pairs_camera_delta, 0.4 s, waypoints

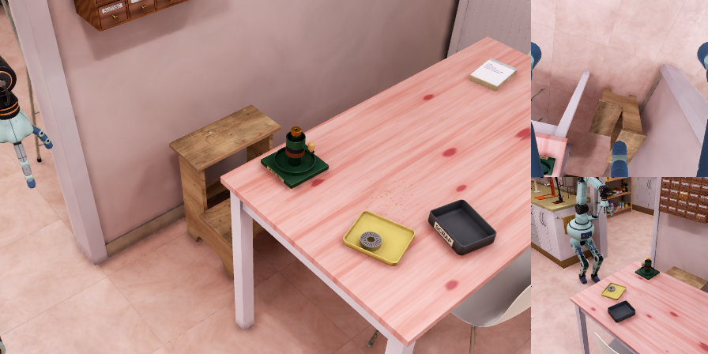R -584 -35 1569, 0 74 67, -47 -59 65, 142, tips 0 -82 147, 71 41 147, -71 41 147. Base. Camera 2056, 0 -74 -67

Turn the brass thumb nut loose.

position x=+1 y=+0 z=+0 rotation rx=+0.0 ry=-0.1 rz=+0.1 | base forward=+77 left=-39 turn_left=+1.1
